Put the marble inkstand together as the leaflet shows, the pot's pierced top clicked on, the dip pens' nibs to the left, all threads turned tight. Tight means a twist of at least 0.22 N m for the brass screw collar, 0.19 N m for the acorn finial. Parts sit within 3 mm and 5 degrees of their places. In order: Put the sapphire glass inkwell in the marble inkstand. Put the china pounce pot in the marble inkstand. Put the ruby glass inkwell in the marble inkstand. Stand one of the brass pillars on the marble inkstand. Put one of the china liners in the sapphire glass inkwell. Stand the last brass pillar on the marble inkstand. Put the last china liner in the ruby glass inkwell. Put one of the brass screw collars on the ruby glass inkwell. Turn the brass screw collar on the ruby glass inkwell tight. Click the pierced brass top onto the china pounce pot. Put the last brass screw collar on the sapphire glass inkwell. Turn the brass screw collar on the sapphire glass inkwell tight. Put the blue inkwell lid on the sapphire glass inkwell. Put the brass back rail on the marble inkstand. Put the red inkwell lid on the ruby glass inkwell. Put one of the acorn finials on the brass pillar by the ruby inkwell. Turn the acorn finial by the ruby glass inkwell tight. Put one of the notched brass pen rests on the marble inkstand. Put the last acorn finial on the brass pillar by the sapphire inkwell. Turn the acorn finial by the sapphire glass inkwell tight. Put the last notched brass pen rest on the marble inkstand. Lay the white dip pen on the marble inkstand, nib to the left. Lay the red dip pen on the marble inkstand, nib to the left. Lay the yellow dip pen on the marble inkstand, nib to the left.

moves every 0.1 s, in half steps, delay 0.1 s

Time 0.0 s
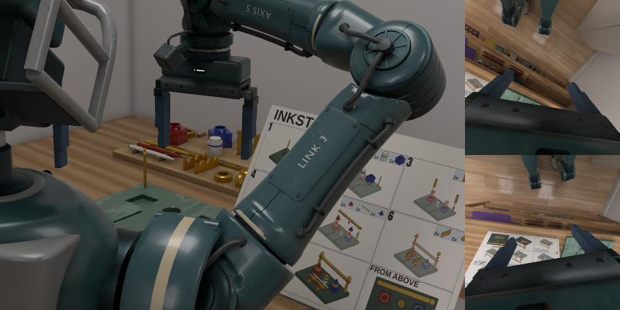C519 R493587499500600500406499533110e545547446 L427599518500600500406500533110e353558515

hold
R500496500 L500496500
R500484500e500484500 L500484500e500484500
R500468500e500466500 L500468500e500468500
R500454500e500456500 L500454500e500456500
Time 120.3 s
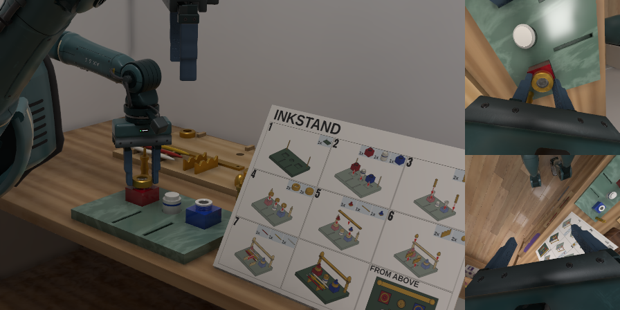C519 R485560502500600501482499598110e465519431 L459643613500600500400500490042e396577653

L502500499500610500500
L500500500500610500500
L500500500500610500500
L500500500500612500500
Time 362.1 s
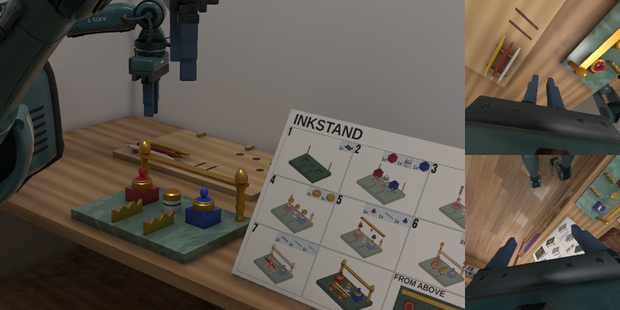C519 R485560502500600501482499598110e465521432 L459618662500600499468499405018e385573651

L486512611502550499500
L490530589503540501500
L495548559501528502500
L497570531
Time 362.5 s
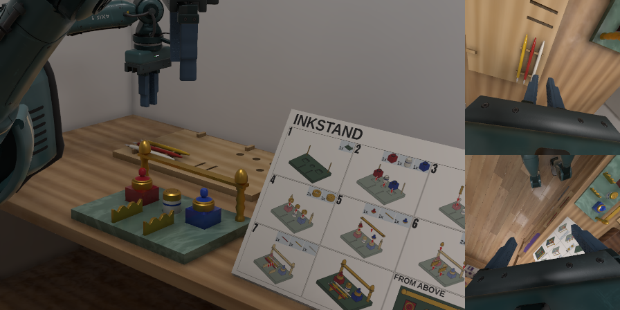C519 R485560502500600501482499598110e465521432 L456622683501600499441500419018e388575652

L501582512502506499500
L501586502
L502574499
L500556500
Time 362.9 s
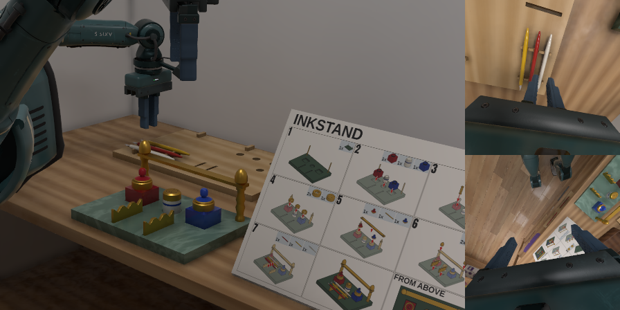C519 R485560502500600501482499598110e465521432 L456639685501600499438500422018e389576652

L500536500
L500516500
hold
L500500500
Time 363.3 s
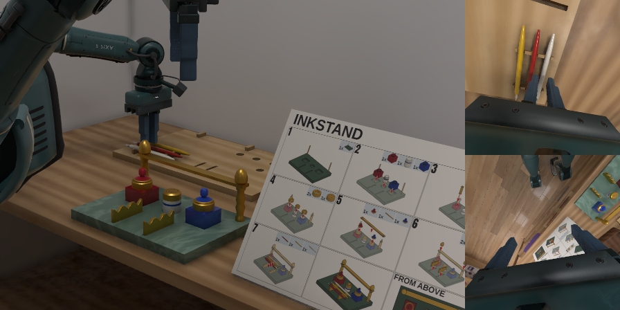C519 R485560502500600501482499598110e465521432 L456645685501600499438500422018e389576652

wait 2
Re503490498 L500508500e506492501
L500516500
L502524499
L501530497498500501500
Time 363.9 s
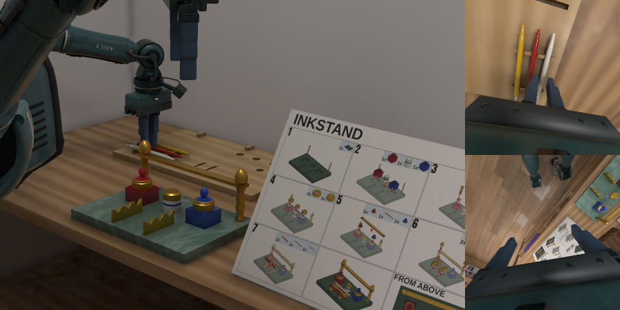C519 R485560502500600501482500598110e465519431 L456647686501600500438500422018e390575652

L500522500
L500512500
L500504500
hold
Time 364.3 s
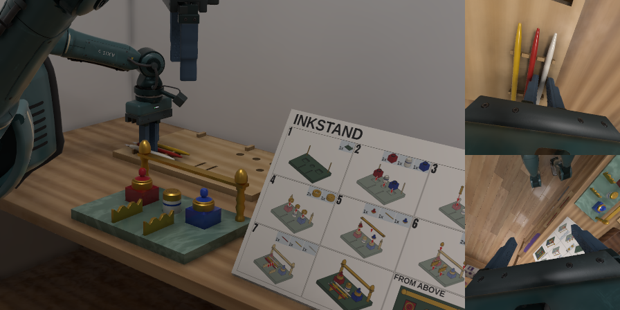C519 R485560502500600501482499598110e465519431 L456651685501600499438499422018e391576652

L500500500500500500482
hold
hold
hold
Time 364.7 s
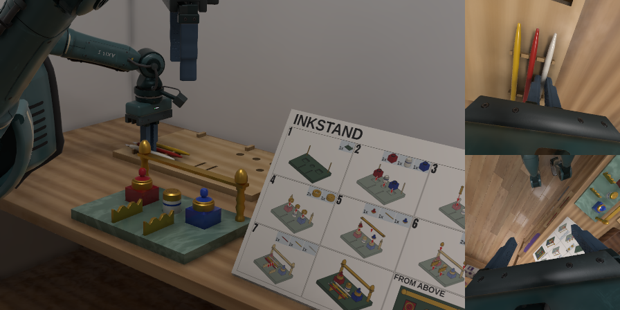C519 R485560502500600501482499598110e465519431 L456651685501600499438499422009e391576652

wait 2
L500494500
L498484501
L498460501
L500436500503500501500
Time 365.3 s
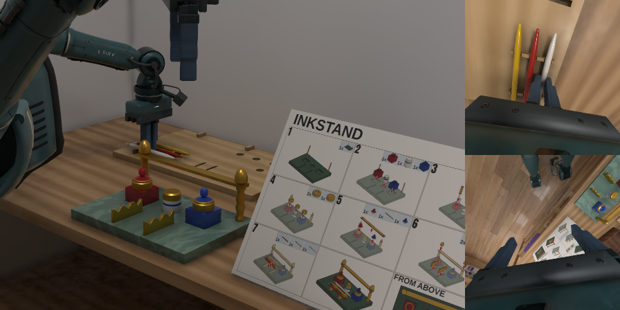C519 R485560502500600501482499598110e465519431 L456649685501600499438499422009e390575652

L500406500
L501388497
L500388483
L505406461
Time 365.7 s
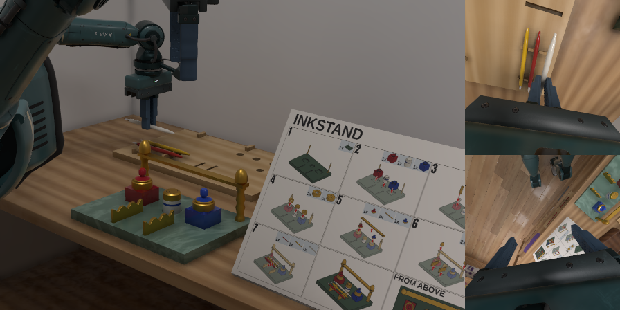C519 R485560502500600501482499598110e465519431 L455629685501600500438501422009e387573652

L509436428
L512466400
L513488377
L514498367
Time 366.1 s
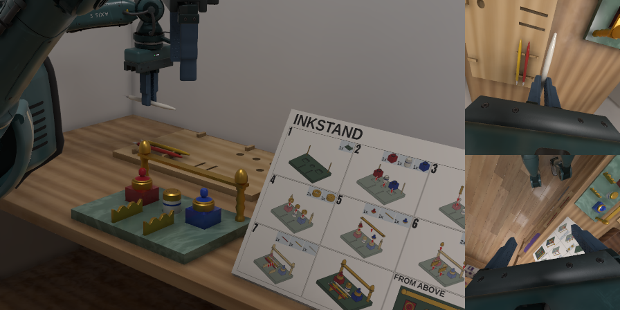C519 R485560502500600501482500598110e465519431 L457617669500600501437501422009e384571651

L515502362
L515502362
L516502361
L517502362496500501500
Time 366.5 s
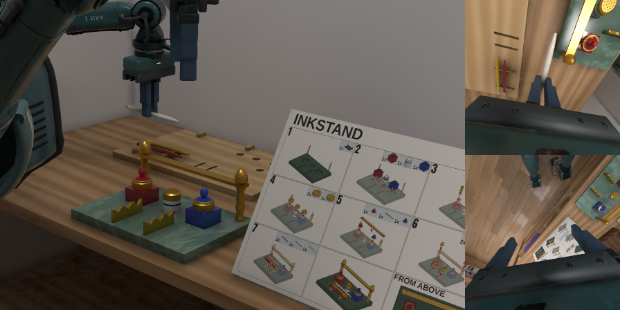C519 R485560502500600501482500598110e465519431 L460617641500600501438501422009e388573652

L516502363
L516502363
L515502362
L514506367e615532487
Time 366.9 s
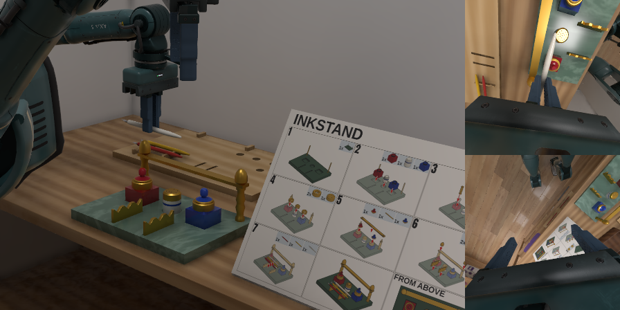C519 R485560502500600500482500598110e465519431 L464617613500600500438500422009e405579653

L513518387
L510534411
L506560445
L504576473
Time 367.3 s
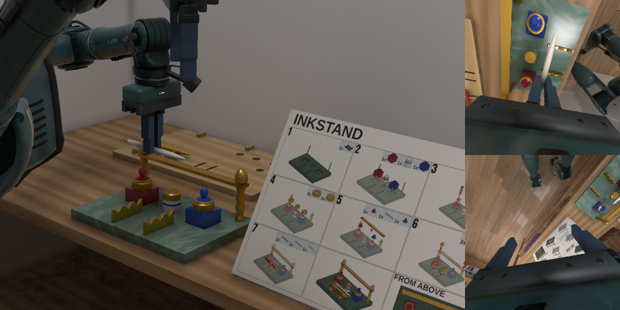C519 R485560502500600501482500598110e465519431 L466622591499600501437500422009e422586649

L499586491
L499580498
L500560500
L500538500
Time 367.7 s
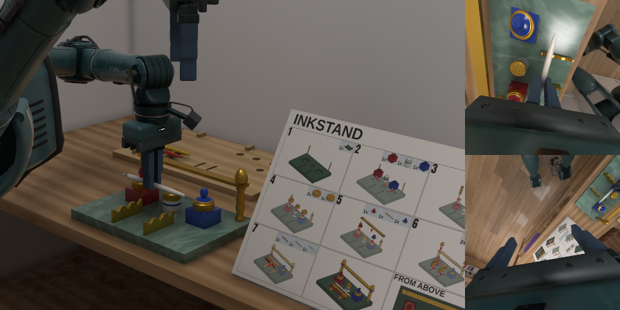C519 R485560502500600501482499598110e465519431 L466639590499600500438499422009e421591648

L500518500
hold
hold
hold
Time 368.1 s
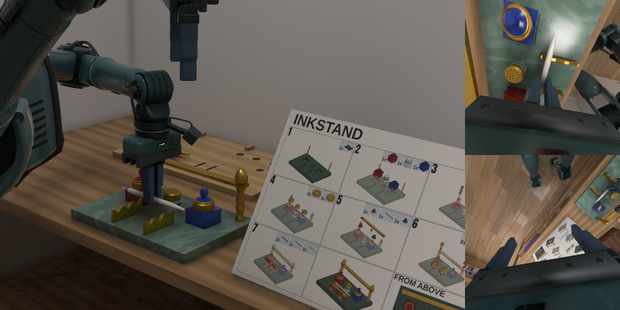C519 R485560502500600501482499598110e465519431 L467642589499600500438500422009e420592648

hold
L501502502
L503504501
L503508501
L502508499
L502510499
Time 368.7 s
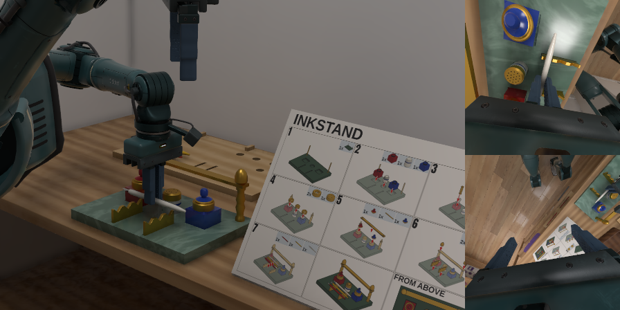C519 R485560502500600501482499598110e465519431 L467644590499600500438500422009e420592648

L500510500
L500510500
L500510500
L500510500
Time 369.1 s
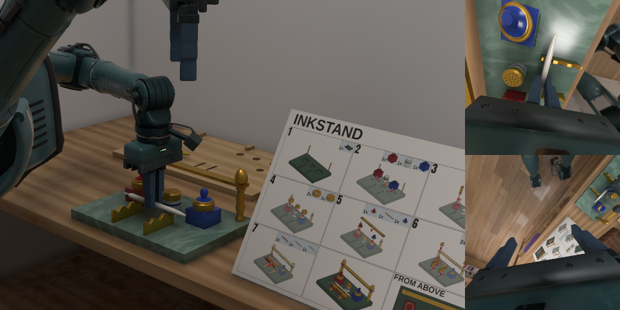C519 R485560502500600501482499598110e465519431 L467646590499600500438500422009e420593648

L500508500
L500506500
hold
hold
hold
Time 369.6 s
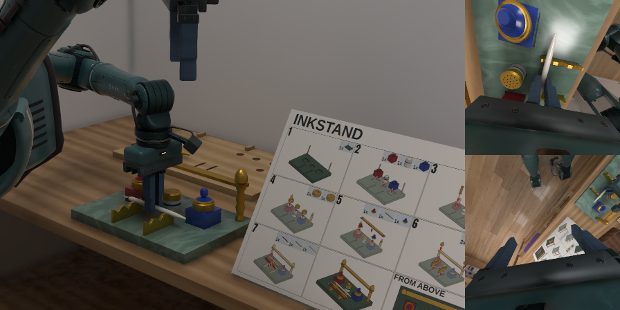C519 R485560502500600501482499598110e465519431 L467647589500600500438500422009e420593648

L500502500502498499510
hold
L500502500501500502500
L500500500
L500496500
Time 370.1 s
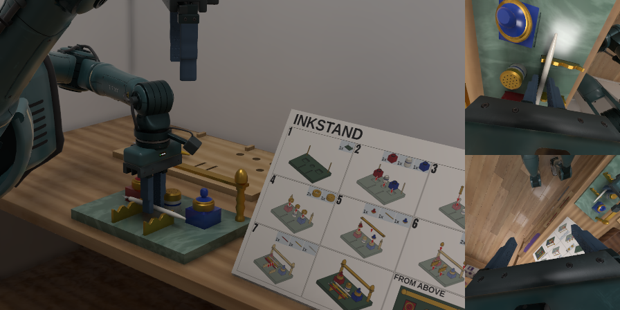C519 R485560502500600501482499598110e465519431 L467647589499600501438500422019e420594648

L500490500
L500474500
L500452500
L501428504
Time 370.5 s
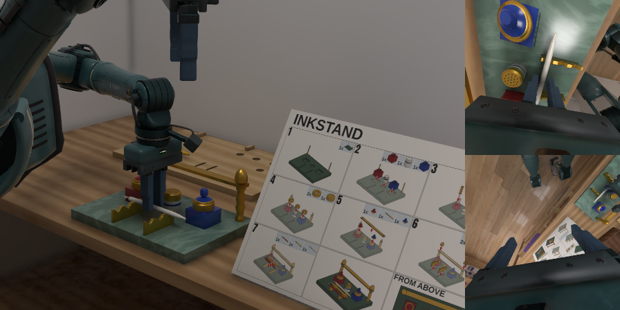C519 R485560502500600501482499598110e465519431 L467644589499600500438500422019e421592648

L501410512e505464507
L500412532498500501500e485456513
L497434560
L497458592497500502500
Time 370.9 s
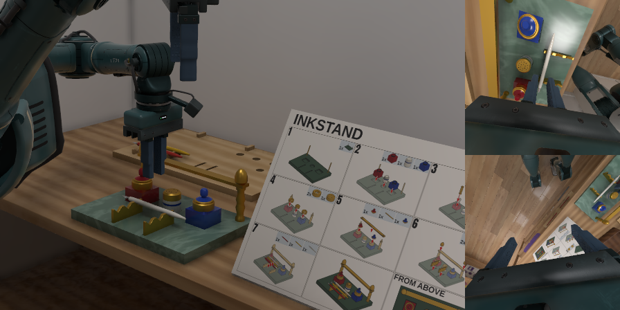C519 R485560502500600501482499598110e465520431 L467626594499600500438500422019e417584651

L494482615495500503500
L494496630
L495502634498500504500
L495500632498500504500
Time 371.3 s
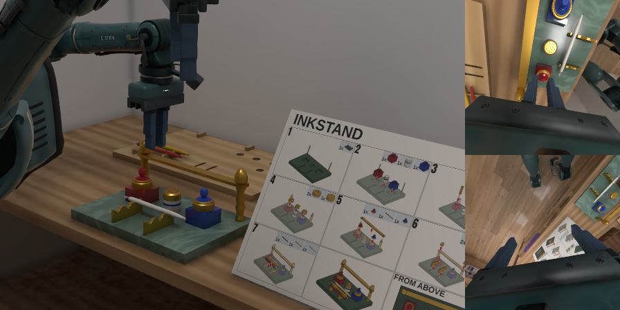C519 R485560502500600501482499598110e465519431 L466623618498600497438496422019e398577653

L496500633498500504500
L495500632497500502500
L494502633498500504500
L495502632498500504500
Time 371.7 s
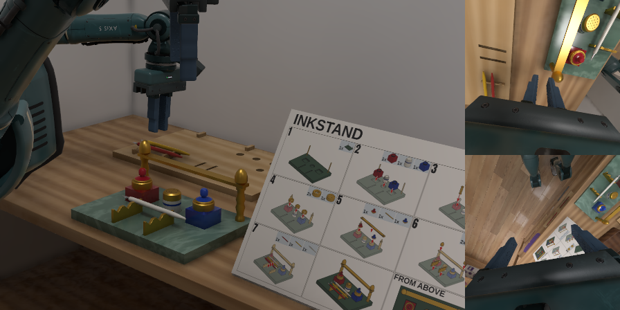C519 R485560502500600501482499598110e465519431 L464622645496600493438492422019e392575652

L495502632498500504500
L495500632
L495500632498500504500
L497508620
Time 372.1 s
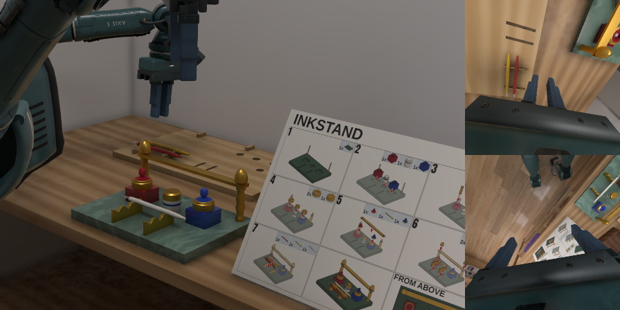C519 R485560502500600501482499598110e465519431 L463622673494599491439489422019e397577653

L498522603498502504500
L495540574
L494562538
L493576512e497510499
